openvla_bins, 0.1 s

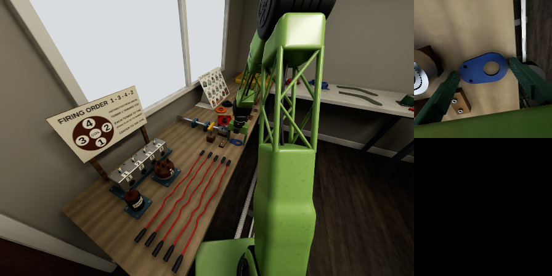R 191 20 906, 0 77 64, 89 29 -35, 95. Base. Head -4 40. Camera 605, 0 -77 -64

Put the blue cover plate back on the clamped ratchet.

128 128 128 128 128 128 196 128 128 128 128 128
